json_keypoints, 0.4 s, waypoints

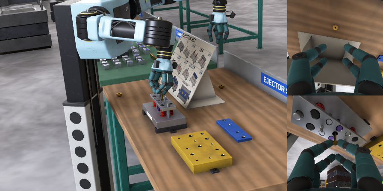R 269 -68 958, -14 -31 -94, 91 -42 0, 6, tips 19 -11 130, 19 11 131, -19 6 128, -19 -6 128. L 459 359 1071, -7 -5 -100, 65 -76 0, 36, tips 19 26 131, 19 -26 131, -19 -26 131, -19 26 131. Base. Camera 702 -1615 1521, -29 90 -34, 96 28 -8
{"right": {"points": [285.8, -31.1, 1071.4, 257.4, -62.9, 958.4, 281.2, -73.8, 958.5], "thumb": [18.7, -11.0, 130.3], "index": [18.6, 11.4, 130.6], "middle": [-18.6, 5.8, 128.3], "ring": [-18.6, -5.8, 128.5]}, "left": {"points": [467.3, 365.3, 1190.1, 477.4, 337.7, 1070.4, 441.3, 379.9, 1070.6], "thumb": [18.8, 25.9, 130.9], "index": [18.6, -25.9, 131.1], "middle": [-18.6, -25.7, 131.1], "ring": [-18.6, 26.0, 131.1]}, "base": [0.0, 0.0, 0.000]}

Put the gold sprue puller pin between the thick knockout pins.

{"right": {"points": [285.1, -31.9, 1062.3, 259.7, -64.8, 949.3, 277.9, -73.1, 949.4], "thumb": [18.7, -1.8, 126.2], "index": [18.6, -4.0, 123.1], "middle": [-18.6, -3.8, 123.7], "ring": [-18.6, 3.5, 123.9]}, "left": {"points": [467.3, 365.3, 1190.0, 477.4, 337.8, 1070.4, 441.3, 380.0, 1070.5], "thumb": [18.8, 26.1, 131.6], "index": [18.6, -26.2, 131.5], "middle": [-18.6, -26.1, 131.5], "ring": [-18.6, 25.6, 131.4]}, "base": [0.0, -0.1, 0.000]}
